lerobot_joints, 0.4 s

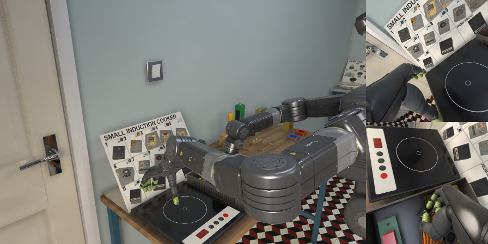R joints 78 -5 -93 70 75 -64 36, 413 174 46, -37 -11 -92, 65 68 -34, 4, tips 17 33 107, 18 60 108, 7 43 71, -10 41 63, -21 39 57. L joints 54 87 -60 104 72 -47 24, 453 471 134, 0 0 -100, -100 -1 0, 96, tips 15 12 123, 21 -106 124, 4 -106 125, -13 -107 122, -28 -104 102. Torso joints 285. Base. Camera -135 940 627, 69 -65 -32, -69 -72 -2
{"right_j1.pos": 77.6, "right_j2.pos": -4.8, "right_j3.pos": -92.9, "right_j4.pos": 70.4, "right_j5.pos": 75.4, "right_j6.pos": -64.0, "right_j7.pos": 35.6, "right_grip.pos": 4, "right_thumb_x.pos": 17.5, "right_thumb_y.pos": 33.0, "right_thumb_z.pos": 106.6, "right_index_x.pos": 18.1, "right_index_y.pos": 60.3, "right_index_z.pos": 108.0, "right_middle_x.pos": 6.6, "right_middle_y.pos": 43.3, "right_middle_z.pos": 71.4, "right_ring_x.pos": -9.7, "right_ring_y.pos": 40.5, "right_ring_z.pos": 63.4, "right_little_x.pos": -21.4, "right_little_y.pos": 39.1, "right_little_z.pos": 57.4, "left_j1.pos": 53.8, "left_j2.pos": 87.4, "left_j3.pos": -59.6, "left_j4.pos": 104.5, "left_j5.pos": 72.0, "left_j6.pos": -47.2, "left_j7.pos": 23.7, "left_grip.pos": 100, "left_thumb_x.pos": 15.1, "left_thumb_y.pos": 12.0, "left_thumb_z.pos": 123.1, "left_index_x.pos": 21.1, "left_index_y.pos": -105.7, "left_index_z.pos": 124.2, "left_middle_x.pos": 4.0, "left_middle_y.pos": -106.2, "left_middle_z.pos": 125.3, "left_ring_x.pos": -12.5, "left_ring_y.pos": -106.9, "left_ring_z.pos": 121.5, "left_little_x.pos": -28.1, "left_little_y.pos": -104.4, "left_little_z.pos": 102.2, "t1.pos": 285.1, "forward.pos": 0.0, "left.pos": 0.0, "turn_left.pos": 0.0}

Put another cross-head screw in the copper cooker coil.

{"right_j1.pos": 80.4, "right_j2.pos": -4.2, "right_j3.pos": -90.4, "right_j4.pos": 72.8, "right_j5.pos": 76.9, "right_j6.pos": -67.3, "right_j7.pos": 36.7, "right_grip.pos": 3, "right_thumb_x.pos": 17.5, "right_thumb_y.pos": 33.6, "right_thumb_z.pos": 106.5, "right_index_x.pos": 17.9, "right_index_y.pos": 60.7, "right_index_z.pos": 107.9, "right_middle_x.pos": 6.6, "right_middle_y.pos": 43.2, "right_middle_z.pos": 74.5, "right_ring_x.pos": -9.7, "right_ring_y.pos": 40.1, "right_ring_z.pos": 65.9, "right_little_x.pos": -21.4, "right_little_y.pos": 39.1, "right_little_z.pos": 59.4, "left_j1.pos": 53.8, "left_j2.pos": 87.4, "left_j3.pos": -59.6, "left_j4.pos": 104.5, "left_j5.pos": 72.0, "left_j6.pos": -47.2, "left_j7.pos": 23.7, "left_grip.pos": 100, "left_thumb_x.pos": 15.0, "left_thumb_y.pos": 12.0, "left_thumb_z.pos": 123.1, "left_index_x.pos": 21.1, "left_index_y.pos": -105.7, "left_index_z.pos": 124.2, "left_middle_x.pos": 4.0, "left_middle_y.pos": -106.2, "left_middle_z.pos": 125.3, "left_ring_x.pos": -12.6, "left_ring_y.pos": -106.9, "left_ring_z.pos": 121.5, "left_little_x.pos": -28.2, "left_little_y.pos": -104.4, "left_little_z.pos": 102.2, "t1.pos": 285.2, "forward.pos": 0.0, "left.pos": -0.1, "turn_left.pos": 0.0}
